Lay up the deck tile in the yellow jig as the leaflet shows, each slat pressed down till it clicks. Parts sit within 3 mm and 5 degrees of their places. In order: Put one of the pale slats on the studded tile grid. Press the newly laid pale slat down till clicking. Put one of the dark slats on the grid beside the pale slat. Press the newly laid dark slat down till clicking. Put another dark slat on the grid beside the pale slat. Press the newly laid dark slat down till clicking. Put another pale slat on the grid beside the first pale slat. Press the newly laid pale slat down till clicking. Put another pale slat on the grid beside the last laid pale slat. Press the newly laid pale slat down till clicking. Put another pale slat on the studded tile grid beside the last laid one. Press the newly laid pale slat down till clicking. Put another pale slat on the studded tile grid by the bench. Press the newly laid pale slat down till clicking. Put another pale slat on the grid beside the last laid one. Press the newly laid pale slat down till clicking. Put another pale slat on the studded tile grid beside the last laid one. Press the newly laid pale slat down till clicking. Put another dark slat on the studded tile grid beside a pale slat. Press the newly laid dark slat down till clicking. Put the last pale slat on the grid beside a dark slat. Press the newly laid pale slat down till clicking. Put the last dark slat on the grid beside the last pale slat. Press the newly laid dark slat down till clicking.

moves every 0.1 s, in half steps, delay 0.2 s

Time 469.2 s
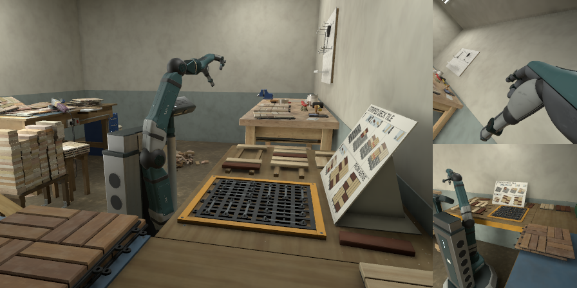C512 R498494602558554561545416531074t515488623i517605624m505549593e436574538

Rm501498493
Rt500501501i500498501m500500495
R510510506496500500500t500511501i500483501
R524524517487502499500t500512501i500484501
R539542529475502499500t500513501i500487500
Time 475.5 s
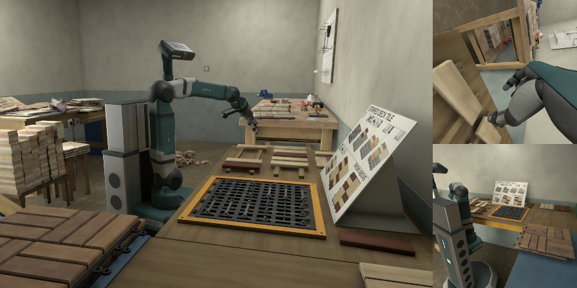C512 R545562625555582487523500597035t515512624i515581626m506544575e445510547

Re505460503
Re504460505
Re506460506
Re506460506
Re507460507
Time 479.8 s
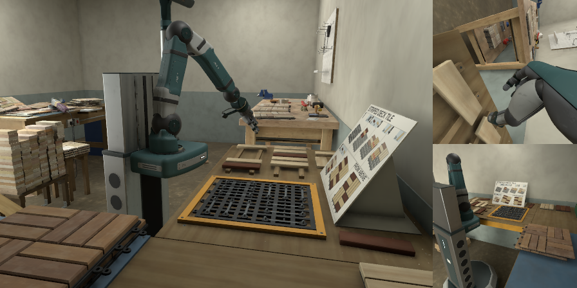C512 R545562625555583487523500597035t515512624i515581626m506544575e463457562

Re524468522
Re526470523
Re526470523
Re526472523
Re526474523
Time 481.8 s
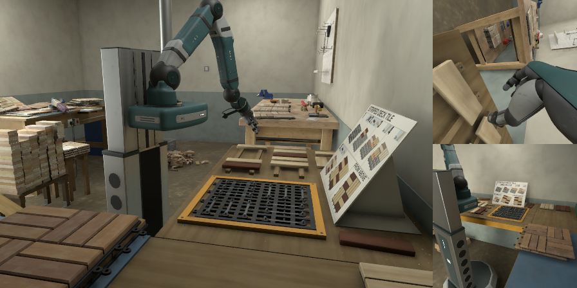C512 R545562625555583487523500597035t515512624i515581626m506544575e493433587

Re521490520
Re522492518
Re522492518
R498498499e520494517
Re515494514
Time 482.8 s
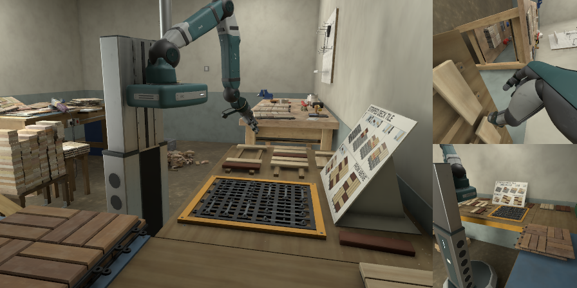C512 R545562625555583487523500597035t515512624i515581626m506544575e503429595

Re504498505
hold
R500498500
hold
hold
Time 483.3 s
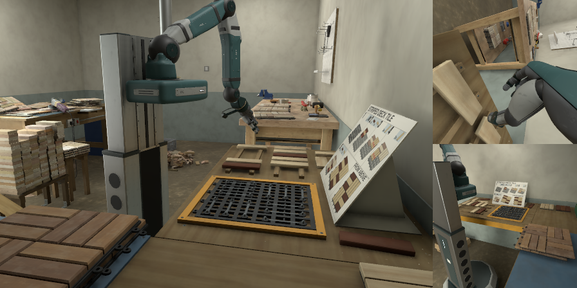C512 R545562625555582487523500597035t515512624i515581626m506544575e504429596

hold
R493512496
R485524491
R480534490500498500500
R479538489
R481532488
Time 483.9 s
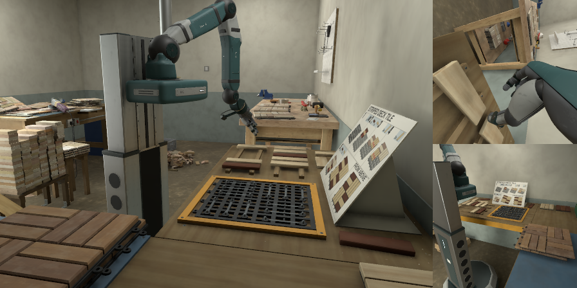C512 R543566624555583487523500597035t515512624i515581626m506544575e505433598

R485524491
R491514495
R497504498
hold
hold
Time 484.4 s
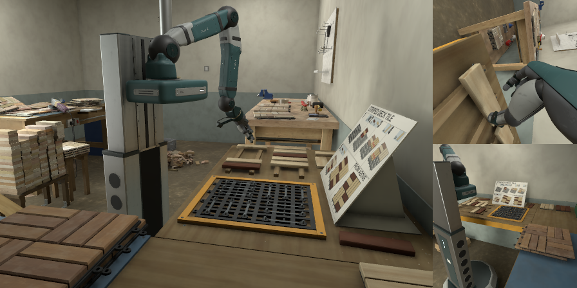C512 R539573622555583488522500597035t515512624i515581626m506544575e507439600

R500512500
R500524500
R500526500
R500522500
R500518500
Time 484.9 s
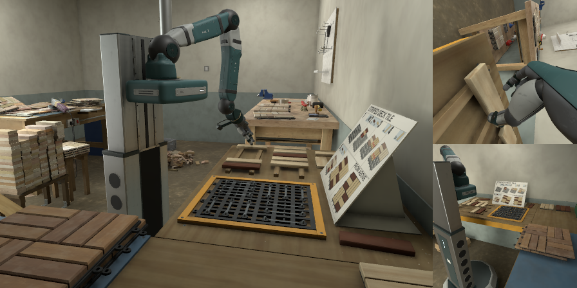C512 R539577622555583488522500597035t515512624i515581626m506544575e508443601

R498516499
R498510499
hold
hold
Rt500507500i500495500
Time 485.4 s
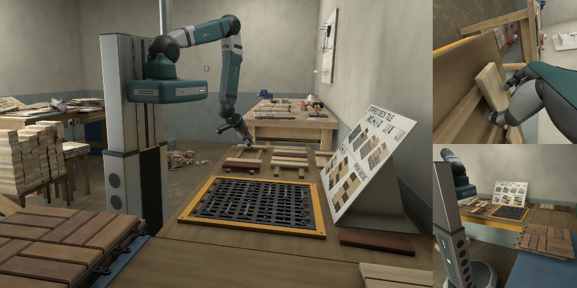C512 R539580622555583488522500597035t515512624i515581626m506544575e510446602

hold
Ri500495500
Rt500504500i500494500
Rt500501500i500497500
Rt501506499i501492499m500500498
Rt501512498i501488498m500500497
Rt501514497i501487497m500500497
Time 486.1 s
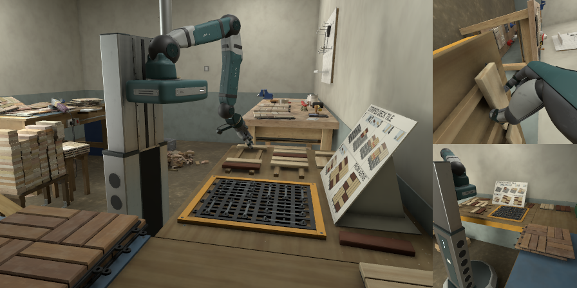C512 R539580622555583488522500597026t515519624i515575626m506544572e510446602

Rt501515497i502486497m500500497
Ri502486497m500500497
Rm500500497
Rm500500497
hold
R501496498m500500497
R503478495
R507460485500504500500m500500497
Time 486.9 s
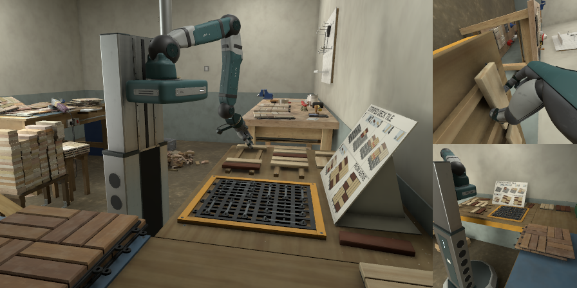C512 R539580622555583488522500597025t515519624i516575625m506544567e509446602

R517462457501514503500
R532474426501524506500m500501498
R542480401501530506500
R546482387502536504500
R544484379502538504500
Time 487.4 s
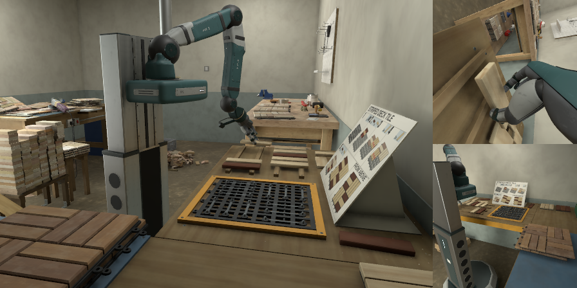C512 R545572607550584480538500593025t515519624i516575625m506545564e513437591

R542488375504540505500
R539490372504540505500
R536490369502540504500
R530492368504540505500
R525492368504542505500
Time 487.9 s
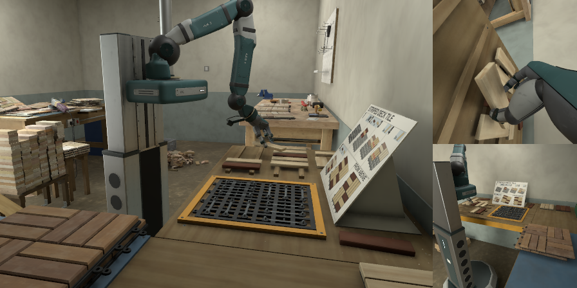C512 R554569574536587467568499573025t515519624i516575625m506545564e520433568

R519492366505540503500
R516494364503540502500
R511496364505540503500
R509496364505540503500
R504496364505540503500
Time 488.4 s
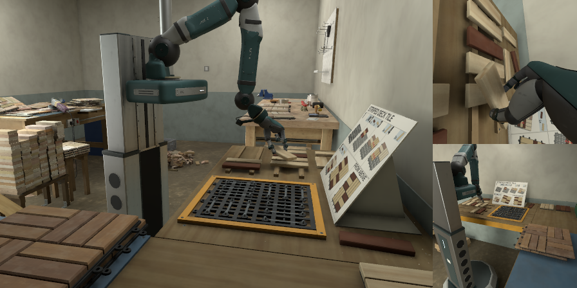C512 R558567539519590462591499542026t515519624i516575625m506545564e521430544

R498496362506540501500
R491498363504538500500
R485500364504538500500
R482504366506538501500
R478506369506536501500
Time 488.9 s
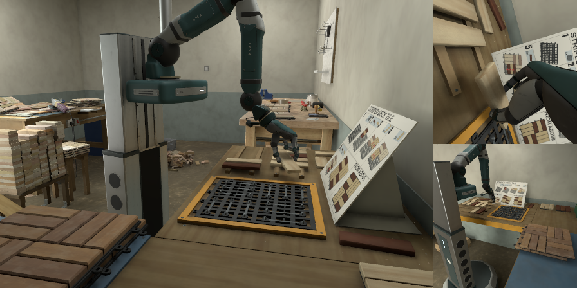C512 R556567504503593463600499506026t515519624i516575625m506545564e515429522

R477506382504530500500
R477508401503526499500
R480510426503520499500
R486512451500512500500
R492508474500506500500
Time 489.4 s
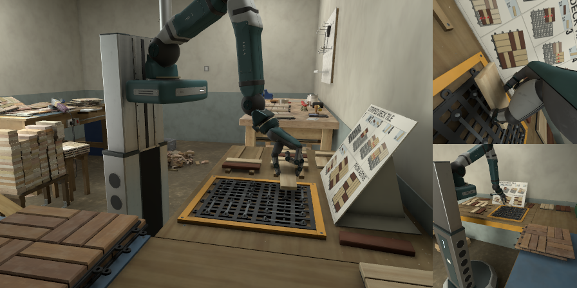C512 R550569477494595468598500479026t515519624i516575625m506545564e509432507

R496502491
hold
hold
R500508504
R499516509
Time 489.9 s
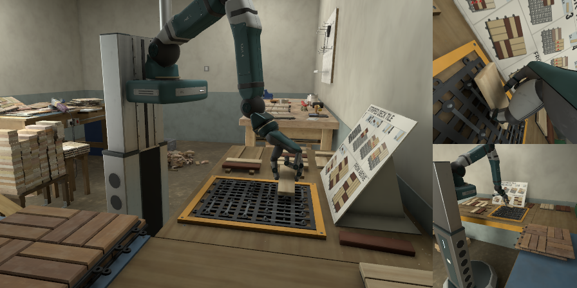C512 R549570473493595468597500476025t515519624i516575625m506545564e508433505

R499518506
R501516503
R500510500
hold
hold
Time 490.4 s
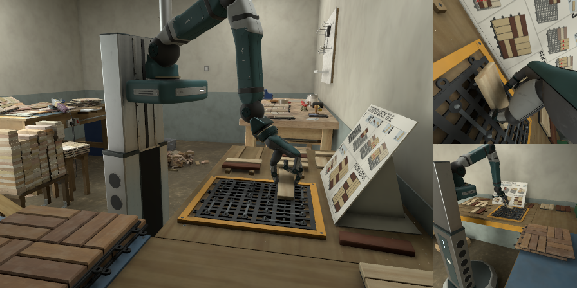C512 R549574474493595469597500477026t515519624i516575625m506545564e510437504

R501504503
R501508503501502498500
R502510501
R502510501
R501510503
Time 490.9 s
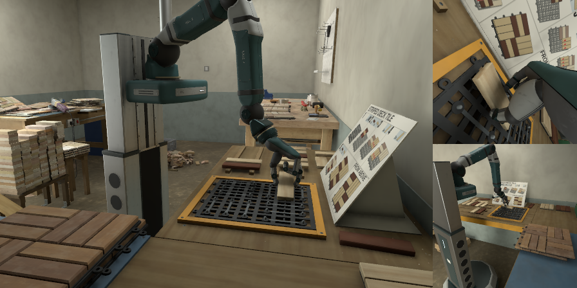C512 R549576475493595469597499476026t515519624i516575625m506545564e510438504

R501510503
R502510501
R500508500500500500500
hold
R500502500
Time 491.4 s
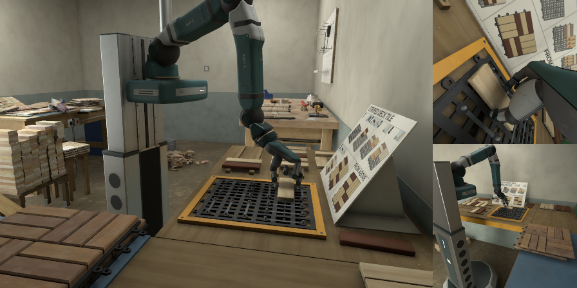C512 R549578475493595469597499476026t515519624i516575625m506545564e511441504

hold
hold
Rt501510498i500489498m500500499
Rt500504500i500496500m500500499
Rt500499500i500501500m500500501
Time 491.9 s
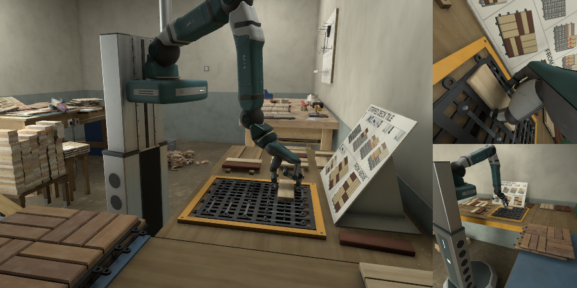C512 R549579475493595469597499476026t515519624i515575625m506545563e511441503

Rt500497500i501503500m500500501
Rt500495500i501505500
Rt500495500i500505500m500499504
Rm500499507
Ri499501500m500499508
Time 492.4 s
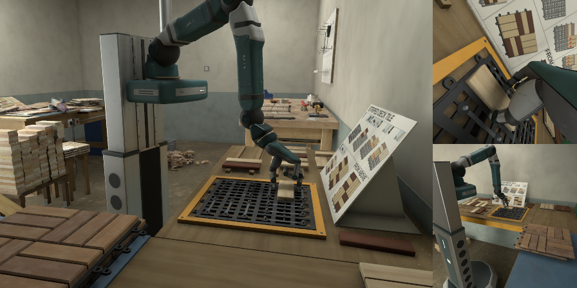C512 R549579475493595469597499476033t515514624i516580626m506545564e511441503

R499498502m500500506
R499488502m500500504
R500478500
R501478498
R500484500t500506500i500494500
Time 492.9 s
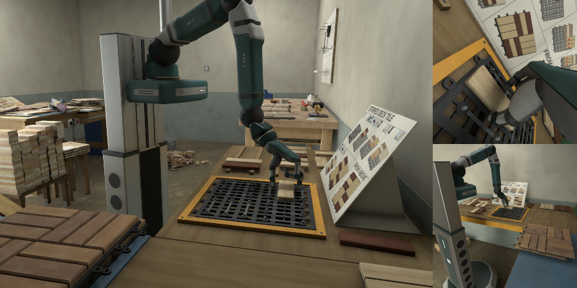C512 R549576475494595469597499476035t515512624i515581626m506544574e511439504

R500490500502500501500t500512500i500488500
R500494500t500512500i500488500
R500496500t500511500i500489500
Rt500508500
Rt500503500
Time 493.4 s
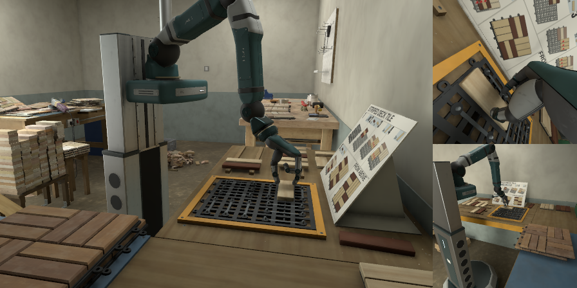C512 R549574475493595470597499476017t515524624i515569626m506544574e510436505

Rt500503500i500498500
Rt500503499i501495499
R500502500t500502499i500497499
R500504500t500501500i500500499
R500506500i500502500
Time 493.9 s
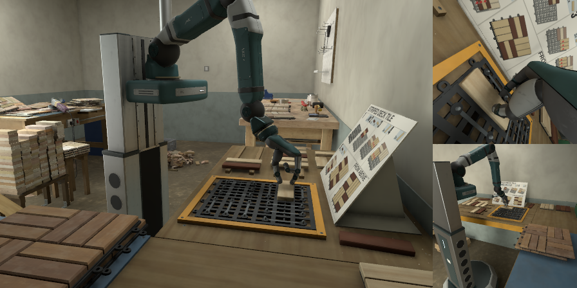C512 R549574475493595470597499476008t515530624i516562625m506544574e510436505

R500506500i500502501
R500504500
R500504500
R498504499
R498504499
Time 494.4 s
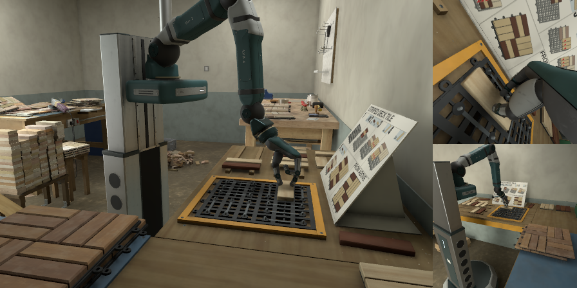C512 R549575475493595470597499476009t515529624i516564626m506544574e510438505

R500504500
R500506500
R500510500
R500514500
R500520500501500503500
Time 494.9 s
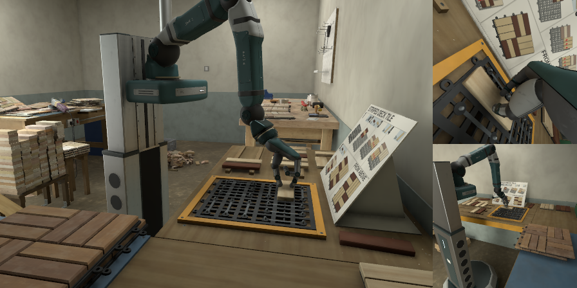C512 R549576475493595469597499476009t515529624i515564626m506544574e511439504

R500522500
R497524501
R497520501t501496500i500505500
R497512501t501495500
R499502502t501494501i500506500
R499488502t501493501i500506500
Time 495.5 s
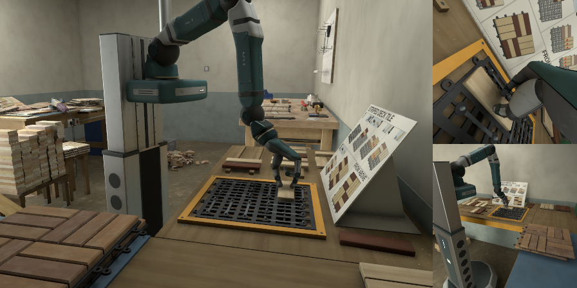C512 R549577475493595470597499476010t515529624i515565625m506544574e511439504

R500480500500500500500t501497500i500506500
R500484500t500501500i500501500
Ri500498501
hold
Ri500498500
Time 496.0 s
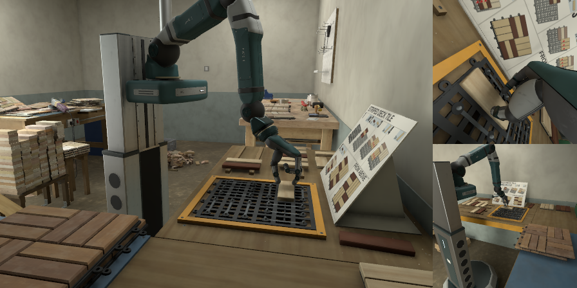C512 R549574475493595470597500476018t516524624i515571625m506544574e510436505

R500498504t500494500i500505500
R507496523501496498500t500487500i500513500
R515492544503492499500
R527490566506490499500
R536488586507488497500
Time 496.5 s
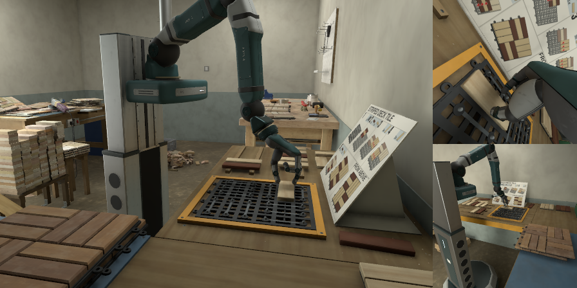C512 R550573479494595470598500478027t515518625i515577626m506544574e511435508

R546488601508484498500
R558490608508482498500
R566494609508480498500
R573496606507482500500
R580498603509484501500
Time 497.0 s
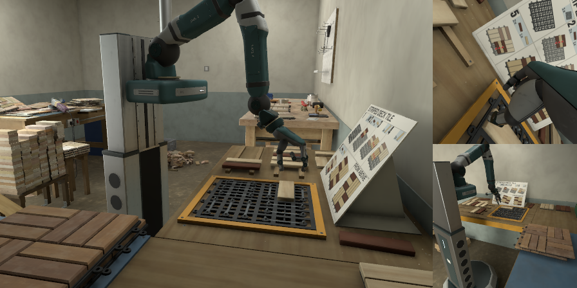C512 R562570503499597476600499492035t515512625i515582626m506544574e517433524

R584498599509486501500
R587500596507486500500
R590502593507488500500
R594502591507490500500
R596502588507490500500
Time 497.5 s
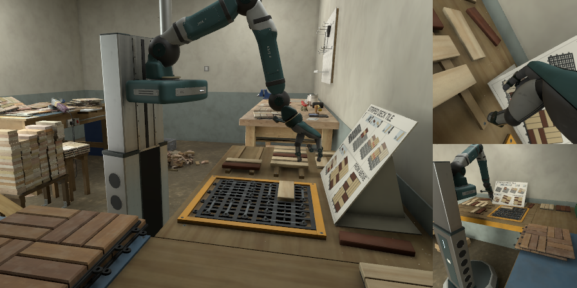C512 R585570529501598483600500507035t515512625i515582626m506544574e524437539

R598504582507492500500
R601506576507494500500
R603508573507496500500
R599510568506496499500
R588512559506498499500
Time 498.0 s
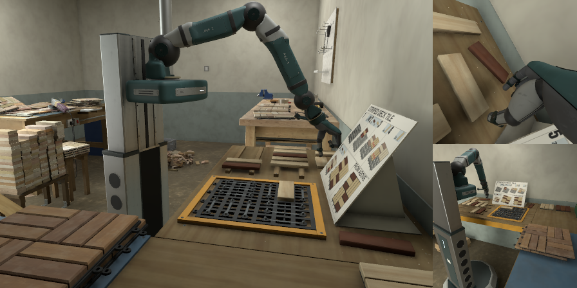C512 R613571551501599489599500514035t515512625i515582626m506544574e530451550

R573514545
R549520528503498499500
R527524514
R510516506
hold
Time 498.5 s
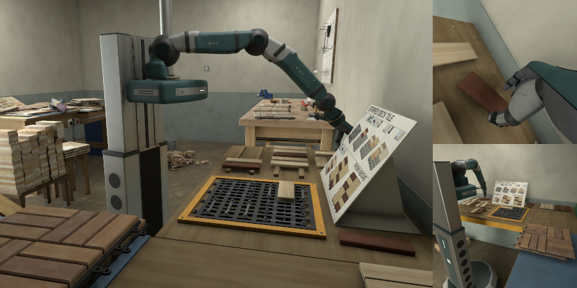C512 R632576563500600492599501516035t515512625i515582626m506544574e533471555

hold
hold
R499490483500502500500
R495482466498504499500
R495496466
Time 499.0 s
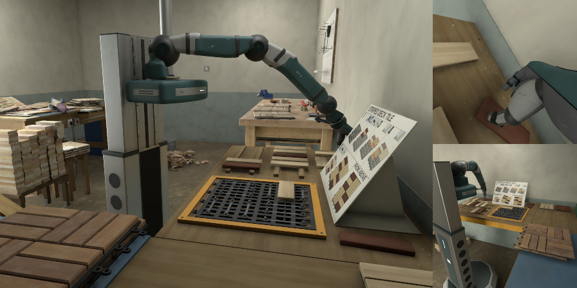C512 R633577563501600492599500516035t515512625i515582626m506544574e533471554

R494514475
R498516487
R499506494
R499500497500500500500
hold
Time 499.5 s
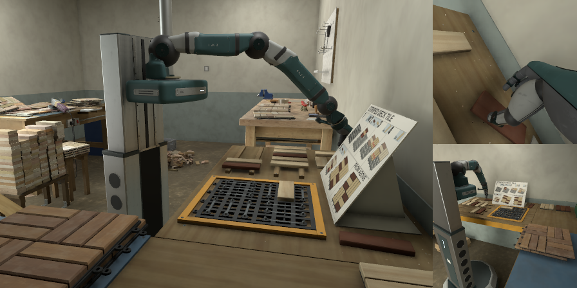C512 R632577557501600491599500514035t515512625i515582626m506544574e533470552

R498498499
R498482492
R497470479498500499500
R494480461496498500500
R492500448493498500500
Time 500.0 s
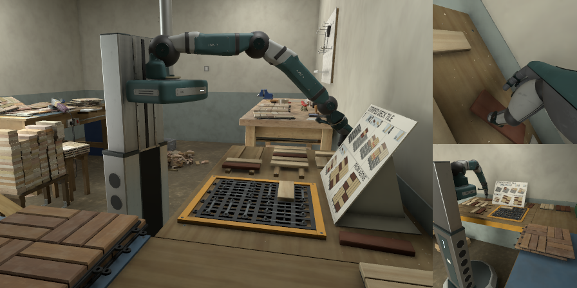C512 R631575556501600491599500514035t515512625i515582626m506544574e533466551

R494516461
R497526479498500499500
R498518492
hold
hold
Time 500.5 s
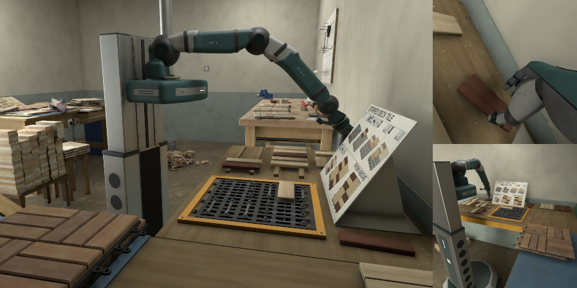C512 R630577547502599487599500514035t515512625i515582626m506544574e533468547

R500512500
R500524500499498502500
R500524500
R500520500
R500510500
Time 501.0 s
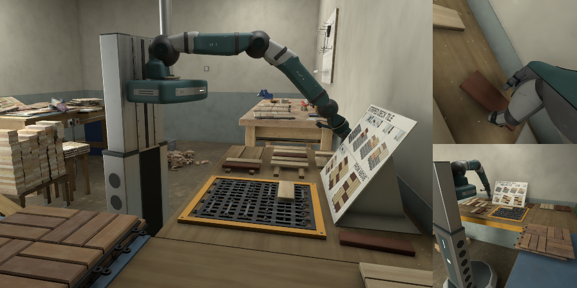C512 R630580546501599486599501515035t515512625i515582626m506544574e534471547

hold
hold
Rt500506500i500496500
hold
Ri500495500
Rt500504500i500495500
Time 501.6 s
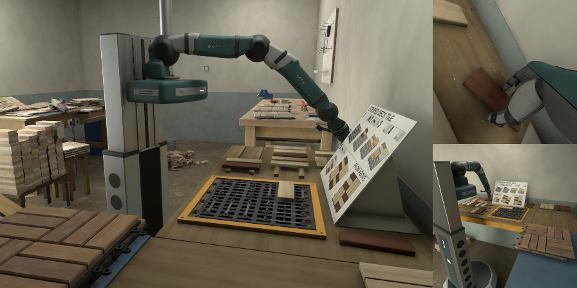C512 R630582547501599486599501515032t516514625i515580626m506544574e534473547

Rt500504500i500494500
Rt499500500i500498500
Rt500505499i500494499m500500499
Rt500510498i501489498m500500497
Rt501514497i501486497
Rm500500497
R500500500t501514497i502486497m500500497
Rm500500497
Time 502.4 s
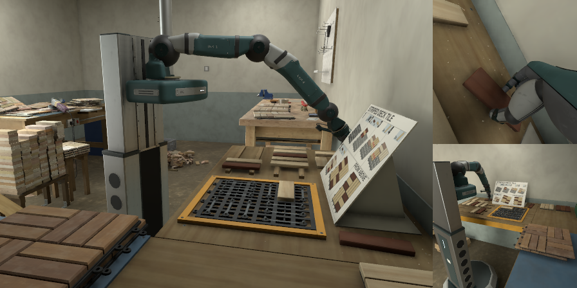C512 R630582547501599486599501515025t515518624i515574625m506544571e534473547

Rm500500497
R500496500
R500476500t501514498m500500497
R496458500
R475456506
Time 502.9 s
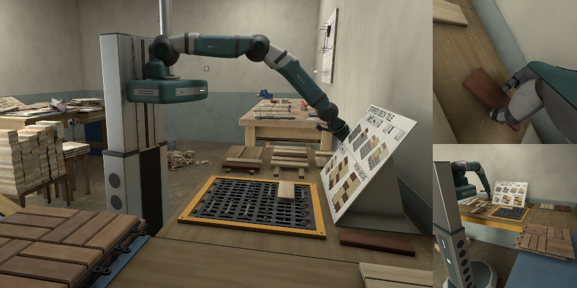C512 R630581547501599486599501515025t515518624i516574625m506544567e534471547

R449466511500498500500i501486498m500501497
R418478518500496500500
R394488524500496500500
R380492522500496500500
R377492513500496500500
